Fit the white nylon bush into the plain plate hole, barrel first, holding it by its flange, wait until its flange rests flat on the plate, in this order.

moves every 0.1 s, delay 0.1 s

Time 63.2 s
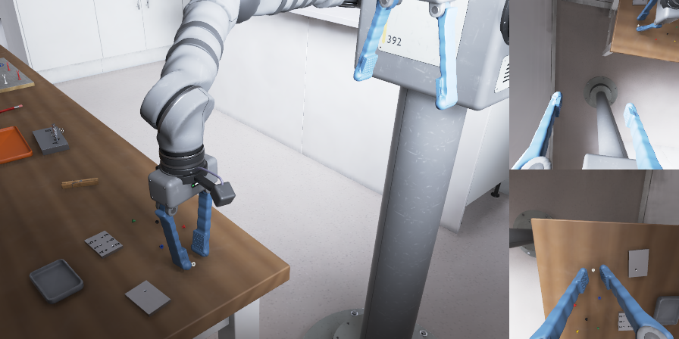C530 R473625398500600500437500422024e490537476 L551558408500600500438500579124e616511360

R506500497500504500500
hold
R501502499
R500505500
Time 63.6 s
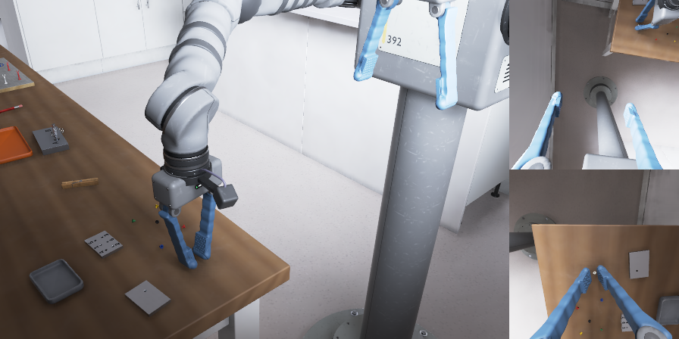C530 R475625397500600500434500425006e491537476 L551558408500600500438500579124e616511360

R500506500
R500505500
R500503500
R500502500
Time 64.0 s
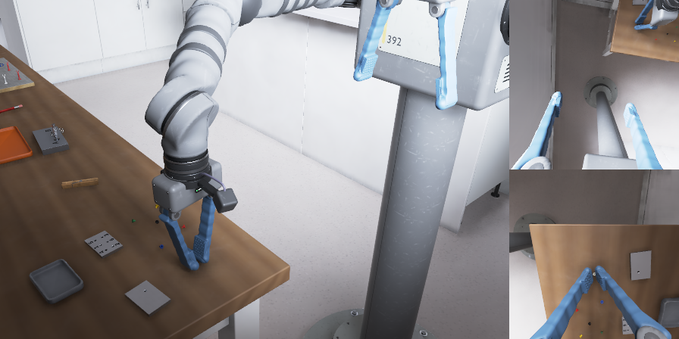C530 R475626397500600500434500425006e491538476 L551558408500600500439500579124e616511360

R500502500
R500502500
hold
hold
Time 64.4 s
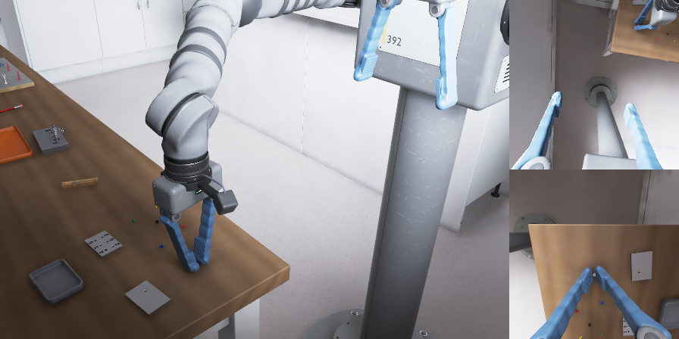C530 R475627397500600500434500425006e491539476 L551558408500600500438500579124e616511360

hold
R500501500
R500502500
R500503500
hold
R500502500
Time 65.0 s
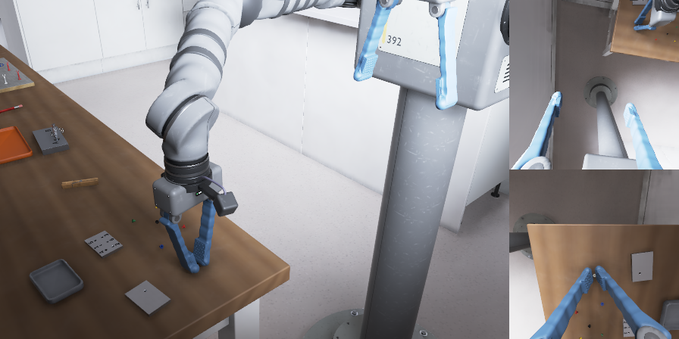C530 R475628397500600500434500425006e491539475 L551558408500600500438500579124e616511360

R500502500
R500503500
hold
R500502500
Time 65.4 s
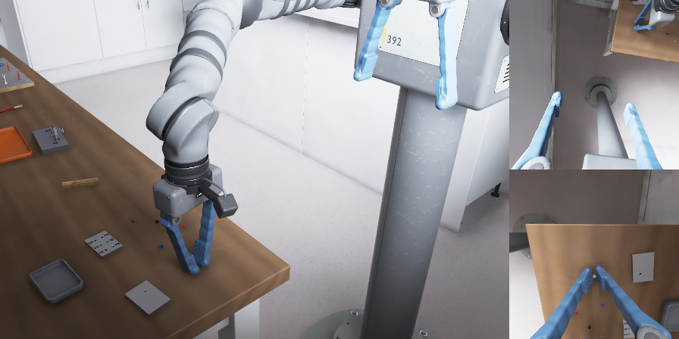C530 R475628397500600500434500425006e491539475 L551558408500600500438500579124e616511360

R500502500
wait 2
R500500500500500500518
R500499500
R501498500
R501497501
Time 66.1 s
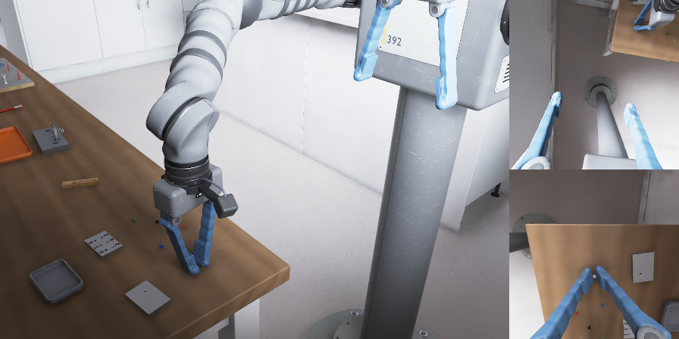C530 R475628397500600500434500425006e491539475 L551558408500600500438500579124e616511360

R500501500
R500504500
R500505500
hold
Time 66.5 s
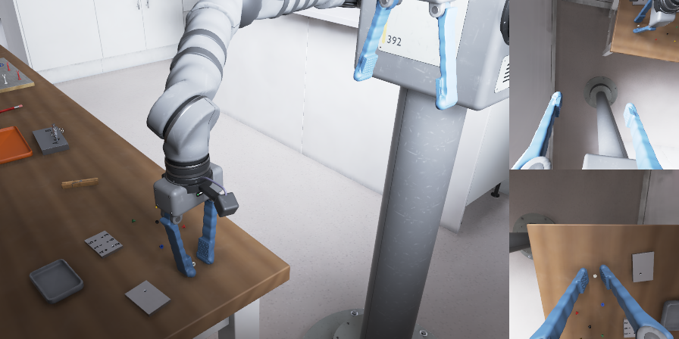C530 R475628397500600500434500425024e491539476 L551558408500600500438500579124e616511360

R500506500
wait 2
R500506501500500500490
R500506501500500500490
R500506500500500500490
hold
R500506500500500500490
R500505500500500500493
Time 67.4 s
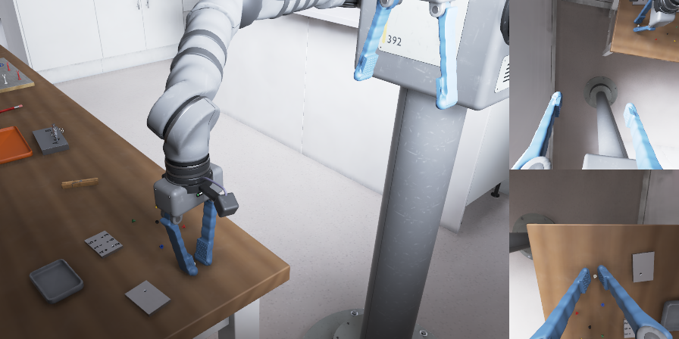C530 R475628397500600500434500425014e491539476 L551558408500600500438500579124e616511360

hold
hold
hold
hold
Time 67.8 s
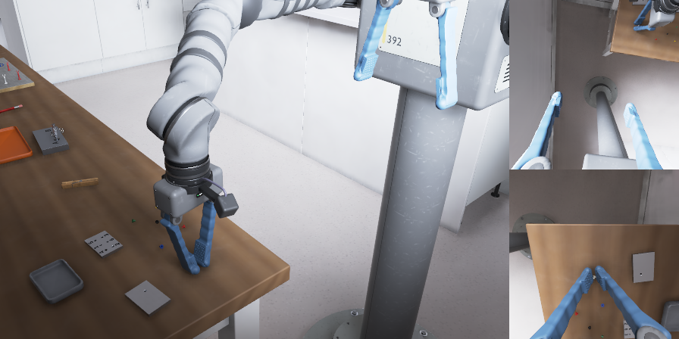C530 R475628397500600500434500425006e491539476 L551558408500600500438500579124e616511360

R501502500
R501500500
R501497500
R500494501
R500490501
R499489500
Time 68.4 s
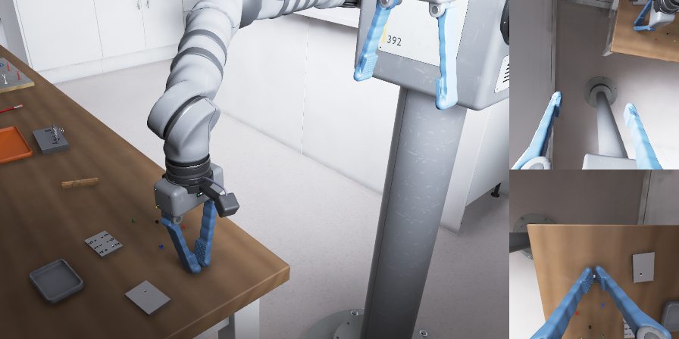C530 R475628397500600500434500425005e491539476 L551558408500600500438500579124e616511360

hold
R500496500
hold
hold
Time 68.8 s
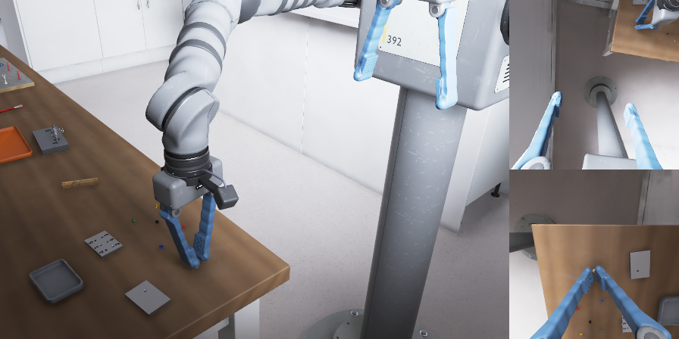C530 R475625397500600500434500425005e490537476 L551558408500600500438500579124e616511360

hold
R497500502
R493500505
R490501508
R490501508
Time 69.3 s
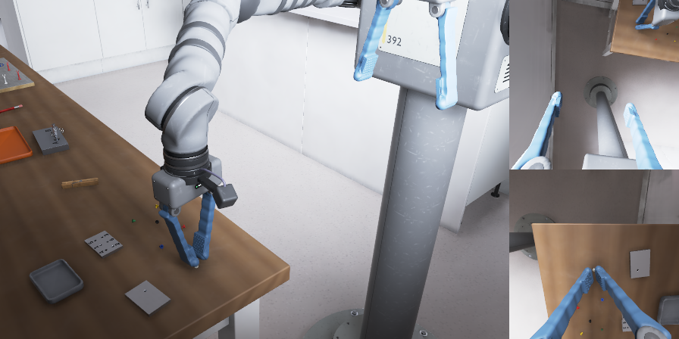C530 R475625398500600500434500425005e490537477 L551558408500600500438500579124e616511360

R493501506
hold
hold
hold
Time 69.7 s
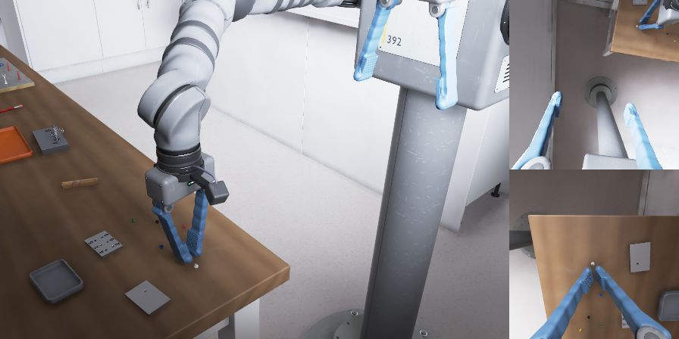C530 R472625400500600500434500425005e488537479 L551558408500600500438500579124e616511360

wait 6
R503501497500500500505
R507502494
R510504492
R511505491
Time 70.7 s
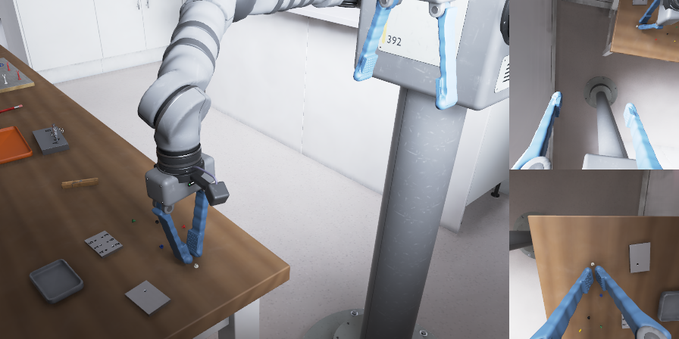C530 R472625399500600500434500425007e488537478 L551558408500600500438500579124e616511360

R509506493
R507506494
R503506497
R502506498
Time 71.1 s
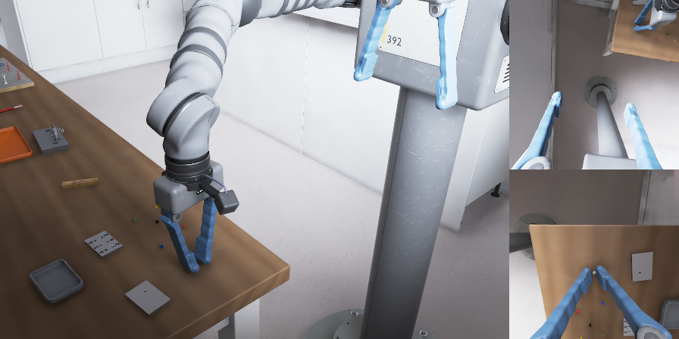C530 R476627397500600500434500425010e491539475 L551558408500600500438500579124e616511360

R500506500
R500504500
R500504500500500500495
hold
hold
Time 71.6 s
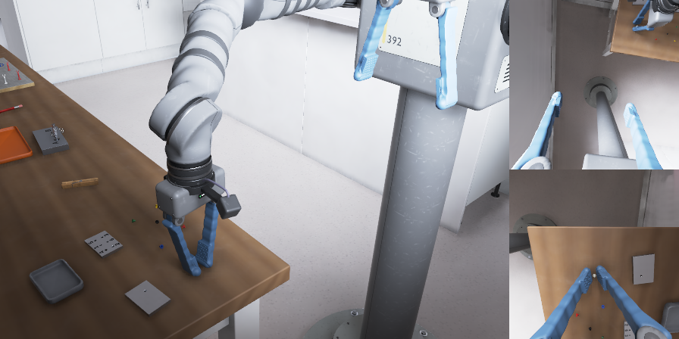C530 R476628396500600500434500425010e491540475 L551558408500600500439500579124e616511360

hold
hold
hold
hold
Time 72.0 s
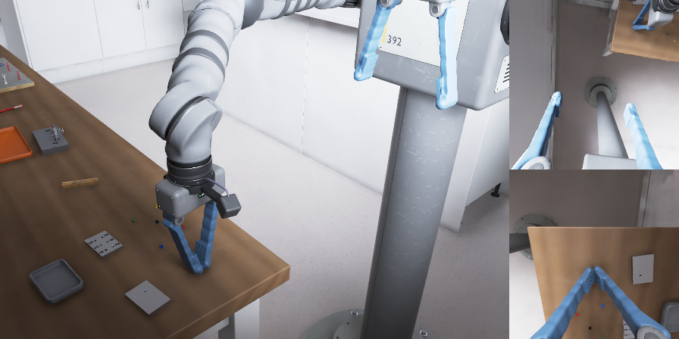C530 R476628396500600500434500425000e491539475 L551558408500600500438500579124e616511360

hold
R500503501
R500502501
R500501501
R500500501
hold
R500498500
R500494500
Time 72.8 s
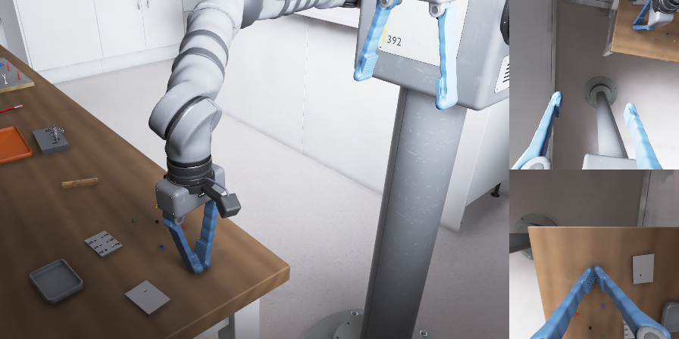C530 R476628396500600500434500425000e491539475 L551558408500600500438500579124e616511360

R500491500
R500491500500500500506
hold
hold
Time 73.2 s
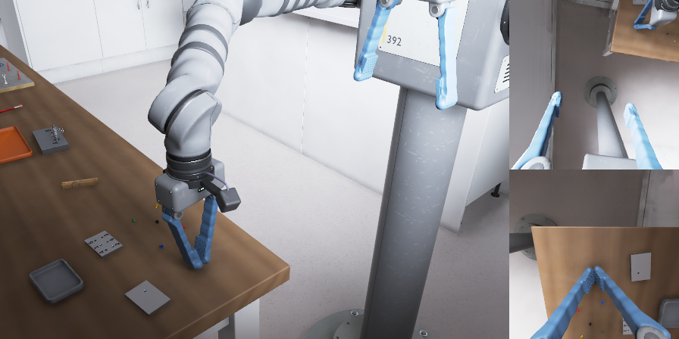C530 R476626396500600500434500425000e491538475 L551558408500600500439500579124e616511360

hold
R497498502500500500524
R495497505
hold
hold
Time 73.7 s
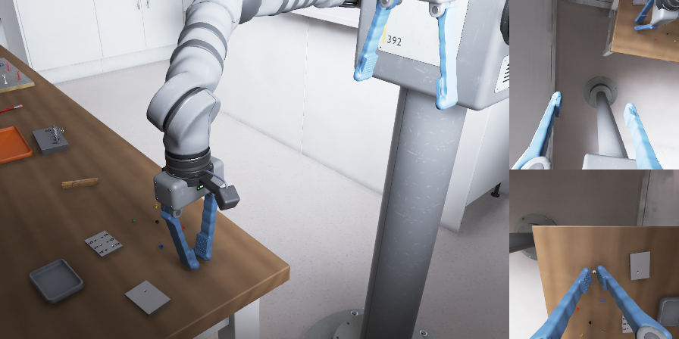C530 R475625397500600500434500425023e490537476 L551558408500600500438500579124e616511360

hold
hold
hold
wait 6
R501503498500505500486
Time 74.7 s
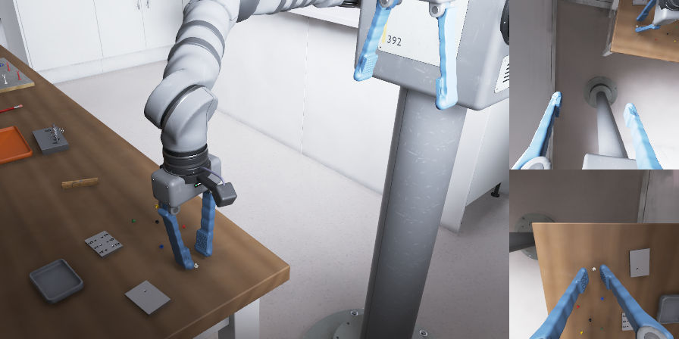C530 R475625398500600500434500425024e490537477 L551558408500600500438500579124e616511360

R503507496500510500500
R504509496500513500500
R503509497500512500500
R502508498500508500500
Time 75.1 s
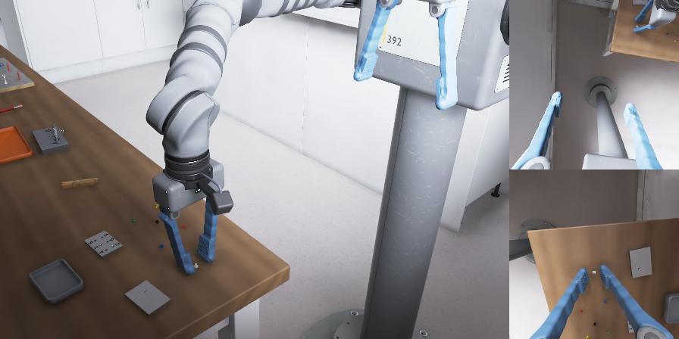C530 R476627397500600500427500432017e491538476 L551558408500600500438500579124e616511360

R501508499
R500506499
R499505500
hold
hold
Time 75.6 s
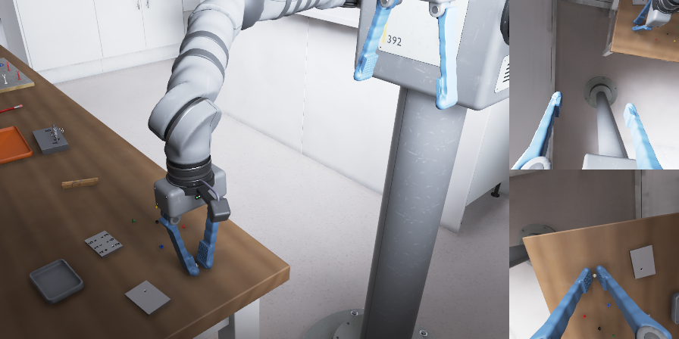C530 R476628396500600500423500436010e492540475 L551558408500600500439500579124e616511360

R500504500500500500495
R500504500500500500495
R500504500500500500495
hold
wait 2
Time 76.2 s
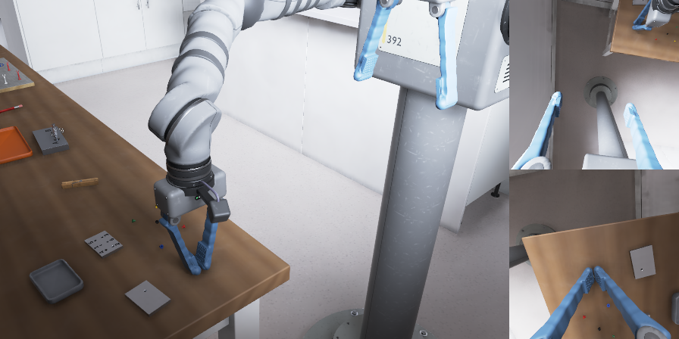C530 R476629396500600500423500436002e491540475 L551558408500600500438500579124e616511360

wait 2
R500502500
R500500500
R500499500
hold
R500498500
R500496500
R499493500
R500490500
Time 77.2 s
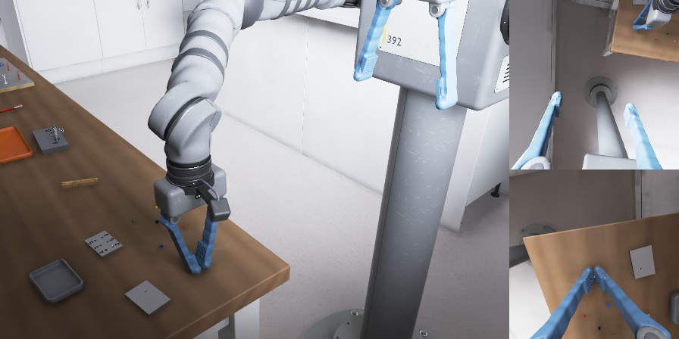C530 R476628396500600500423500436002e491539475 L551558408500600500438500579124e616511360

R500492500
hold
hold
hold
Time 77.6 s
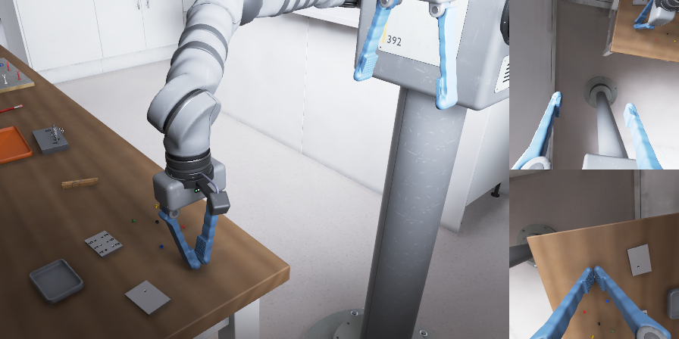C530 R476625396500600500423500436002e491538475 L551558408500600500438500579124e616511360

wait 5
R500499500497503498500
R501499499493506494500
R501499499487511490500
R501499498482515487500
R501497498478518487500
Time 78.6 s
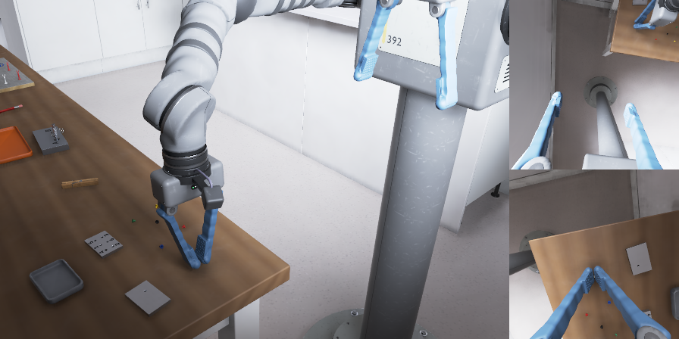C530 R476625396505600494420500440002e487538479 L551558408500600500438500579124e616511360

R501496497476519487500
R501496497475519488500
R500496497475519488500
R500495497474518490500
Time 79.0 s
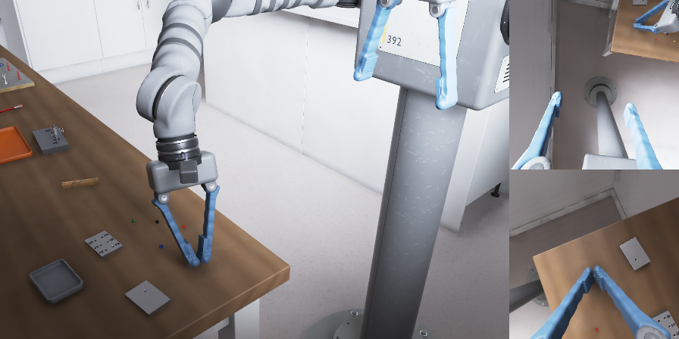C530 R477625395514593467409499458001e474542497 L551558408500600500438500579124e617511360

R499495497474518491500
R499495498473518493500
R499496498473519494500
R501496499474518495500
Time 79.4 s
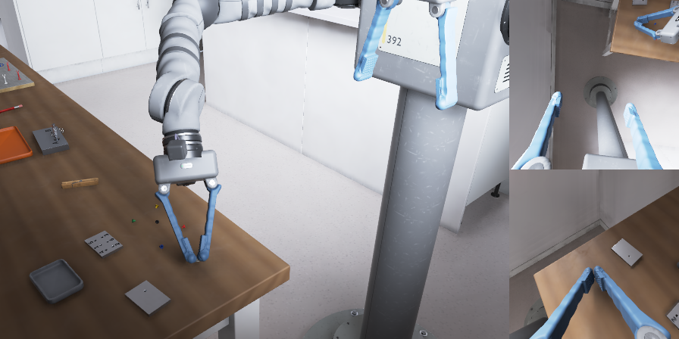C530 R476623394512578439402499479001e468550514 L551558408500600500439500579124e617511360

R503496498475516496500e503555540
R503496498475515498500e515579541
R500498499475516500500
R499497498476516501500e545605533
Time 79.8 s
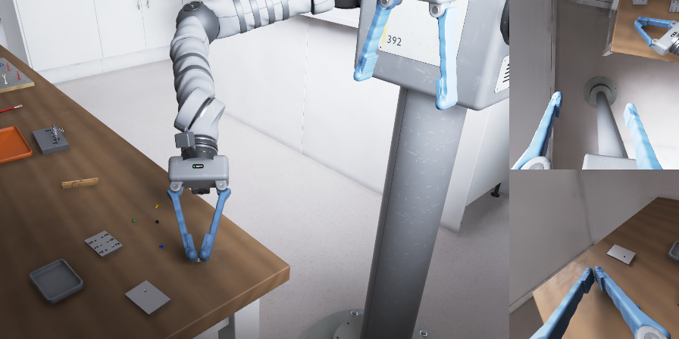C530 R477622393502557418400500498001e468565528 L551558408500600500438500579124e617511360

R497497499480514502500e563609524
R496498500484512502500e581608514
R493502503488510502500e584592506
R492505504491509501500e577570499
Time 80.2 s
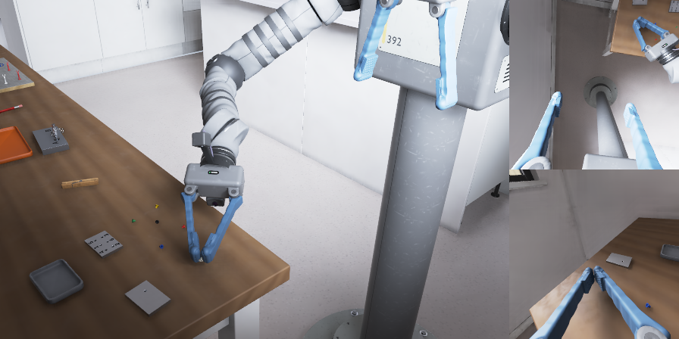C530 R478620392488536407401500512001e484598536 L551558408500600500438500579124e617511360

R493506504494507501500e556544497
hold
hold
hold
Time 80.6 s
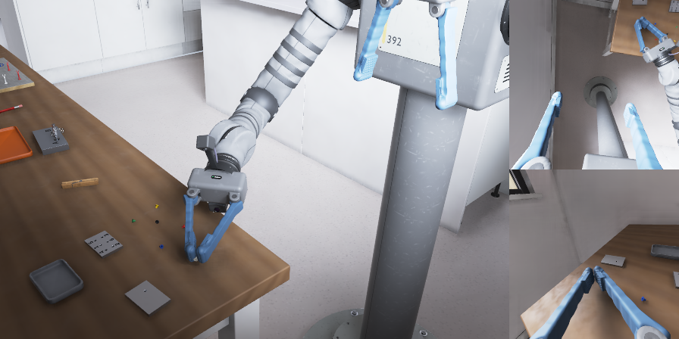C530 R476621393481528406402500520001e504616536 L551558408500600500439500579124e616511360

hold
hold
hold
hold
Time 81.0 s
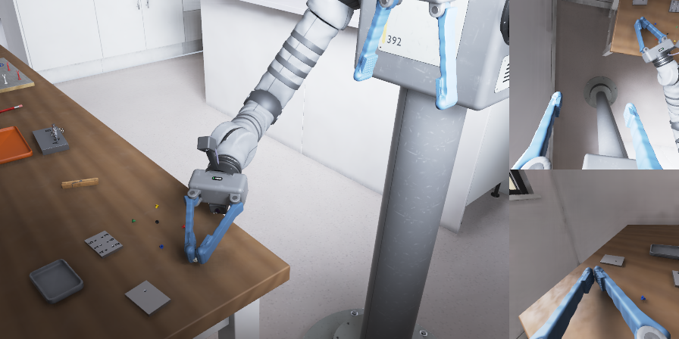C530 R475621393480528406402500521001e505617536 L551558408500600500438500579124e616511360

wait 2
R501501500
R501503500
R500505500
R500507499
R500507499e508505498
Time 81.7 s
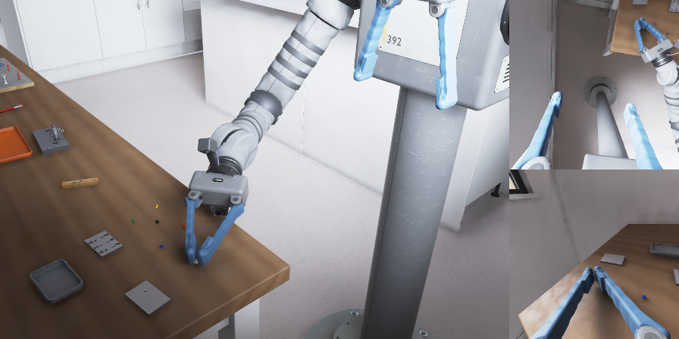C530 R476622393480528406402500521001e505617536 L551558408500600500439500579124e616511360

R500506500e510506498
R500504500e510506498
R499504501
hold
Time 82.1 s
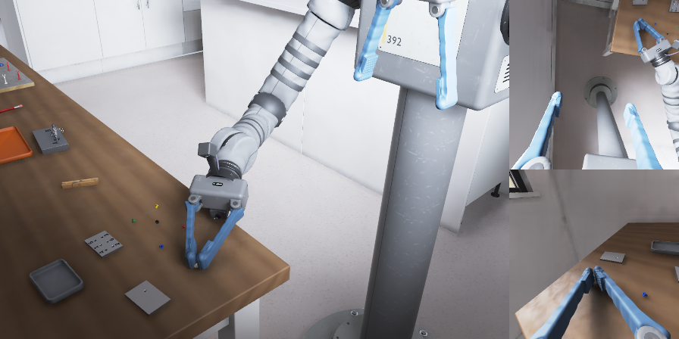C530 R475624393480528406402500521001e508618535 L551558408500600500438500579124e616511360

R500502500
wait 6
R500500500500500500504
hold
R500499500
R500496500
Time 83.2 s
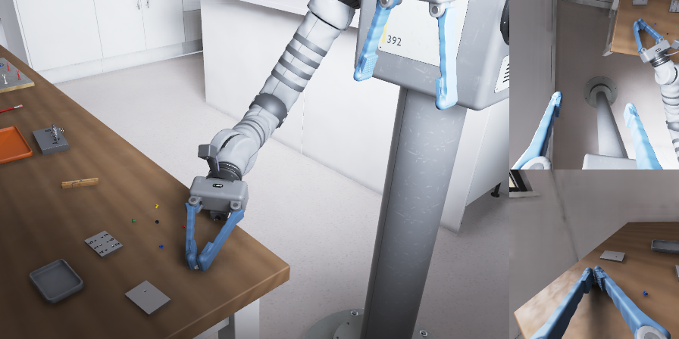C530 R476625393480528406402500521001e508619535 L551558408500600500438500579124e616511360

R500492500
R499487501
R500480501500500500514
R500468500
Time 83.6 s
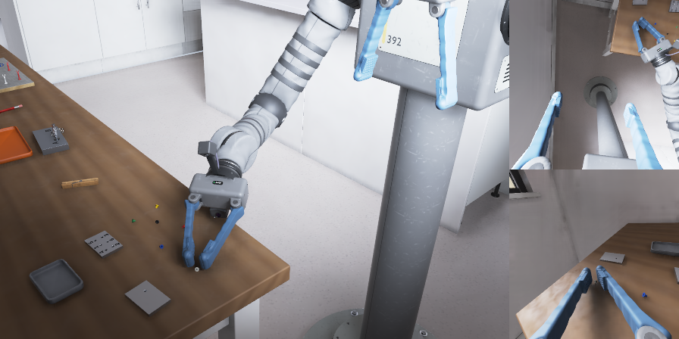C530 R476623393480528406402500521010e508619535 L551558408500600500438500579124e616511360

R500457499e499498489
R499451499e519508476
R500462500e523510478
R500479501e518508485
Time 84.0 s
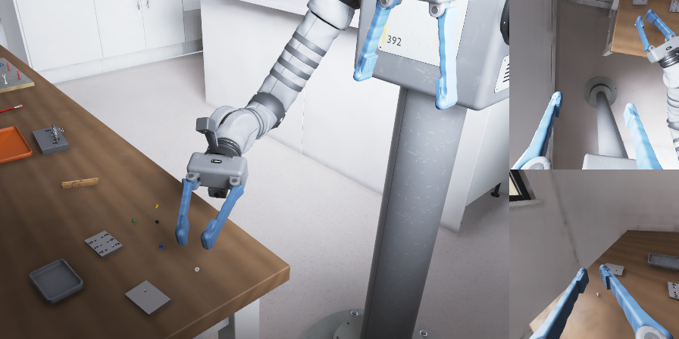C530 R475610393480528406402500521024e508618532 L551558408500600500438500579124e616511360

hold
hold
hold
hold
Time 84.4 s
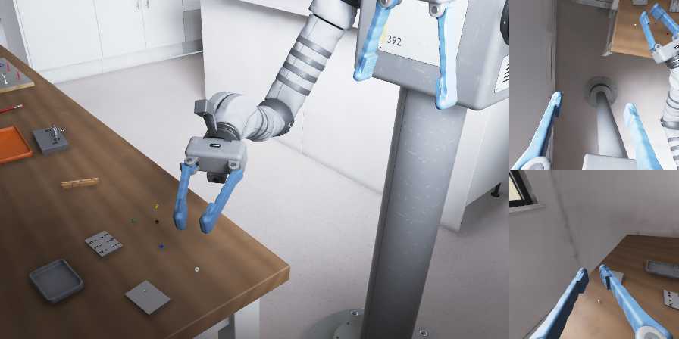C530 R475605394480528406402500521024e512620528 L551558408500600500438500579124e616511360

hold
R501501499
R504502495501498499500
R510505489503496497500
R516507482505493496500
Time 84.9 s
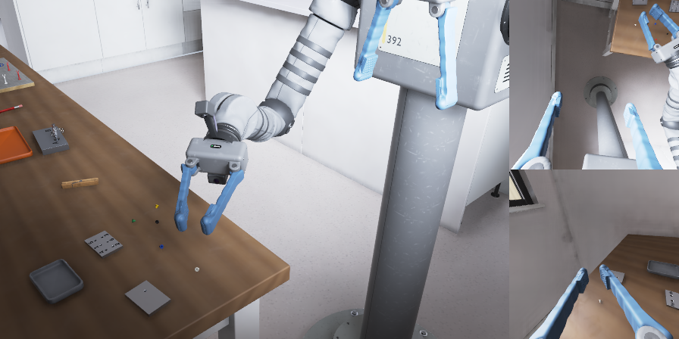C530 R476606393481528406402500520024e512620527 L551558408500600500439500579124e616511360

R524511476508491495500
R530513471511488494500
R536516469515486493500e474474468
R539518469518484493500e470466464
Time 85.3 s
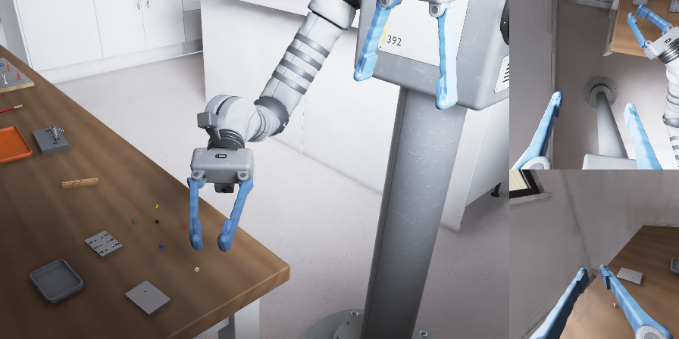C530 R484609385493538408401505510024e508616521 L551558408500600500438500579124e616511360

R540519473521483494500e468460461
R538520480524483494500e469454458
R533518487526484495500e470448458
R526516496528486496500e471442458
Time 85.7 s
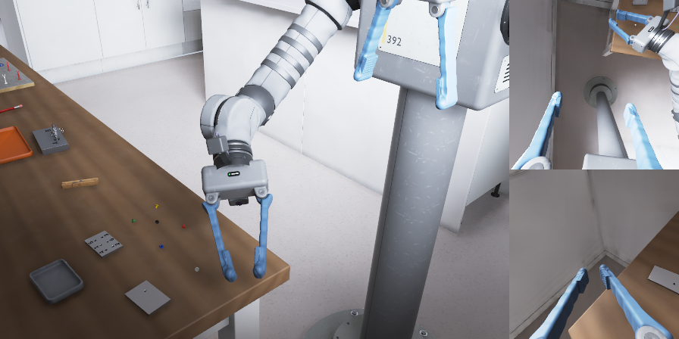C530 R497616376513558420401512493024e499605509 L551558408500600500438500579124e616511360

R516512504530488498500e474437459
R504508512531491499500e478434461
R492504518532496502500e483432463
R480499523532501504500e488432466
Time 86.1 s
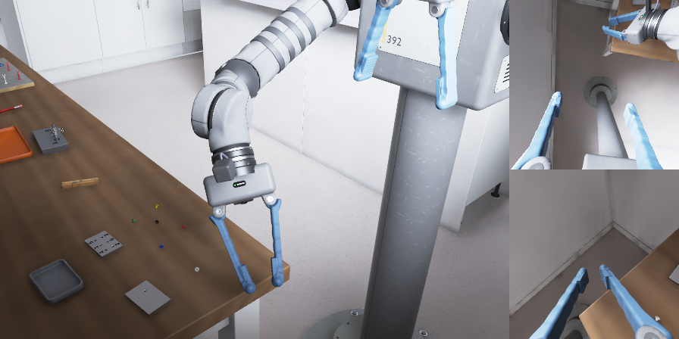C530 R502620377524581446403519485024e490586496 L551558408500600500438500579124e616511360

R469494528532506507500e492433469
R461487530530510509500e496435473
R457481530527512510500e500439477
R457475528523514510500e502445481
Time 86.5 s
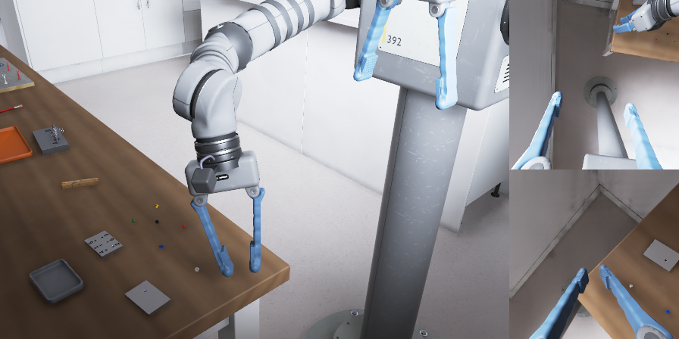C530 R492618386515596476401515498024e486564486 L551558408500600500438500579124e616511360

R461472524519514509500e504453485
R467472521514513508500e505461488
R474476516511510506500e505469491
R481482511507508504500
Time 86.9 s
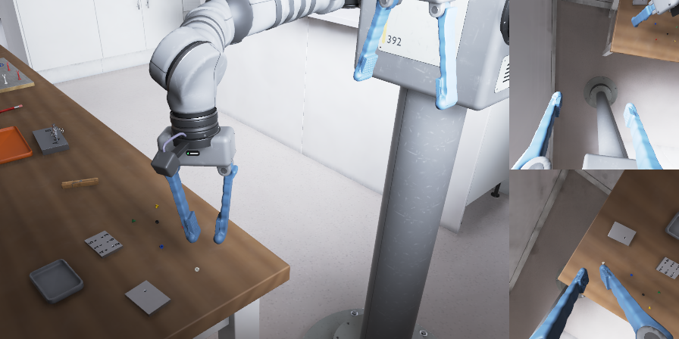C530 R480609394503600495401504515024e486548480 L551558408500600500438500579124e616511360

R489489507504505503500
hold
R499498501
R500500500501500500500
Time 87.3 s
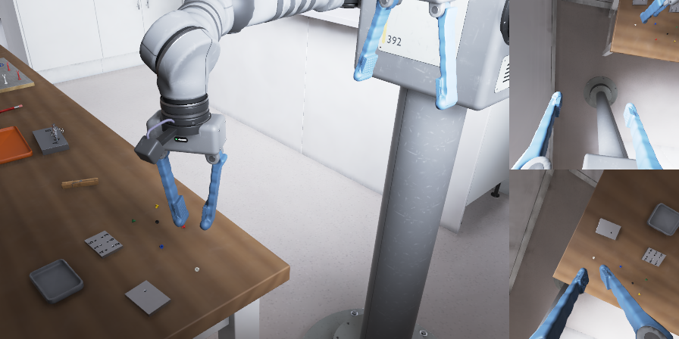C530 R476605396500600499402500521024e487542479 L551558408500600500439500579124e616511360

hold
hold
R500505500
R500511499500499500500
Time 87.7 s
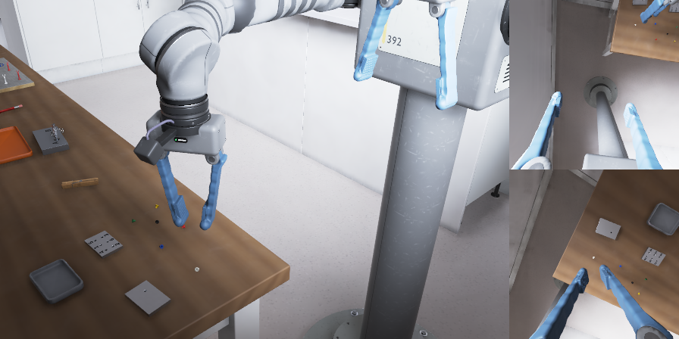C530 R476605396500600500402500521024e488542479 L551558408500600500438500579124e616511360

R501520499
R501526498
R501529498
R500530498
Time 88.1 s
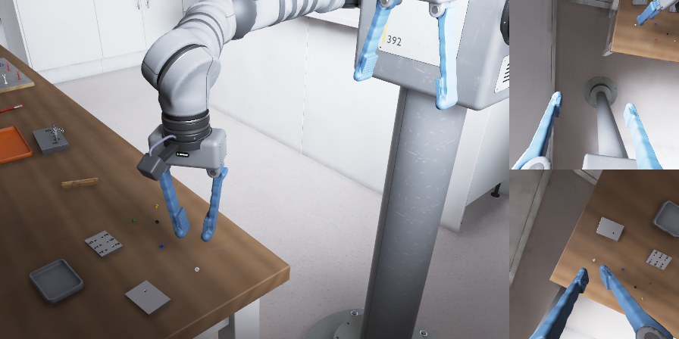C530 R476612396500600500402500520024e488545478 L551558408500600500438500579124e616511360

R500527499
R500523500
R500517500
R500512500
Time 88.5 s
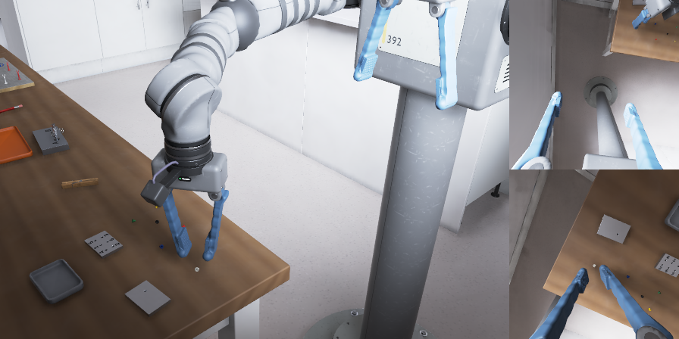C530 R476621395500600500402500520024e490550477 L551558408500600500438500579124e616511360

hold
hold
hold
hold
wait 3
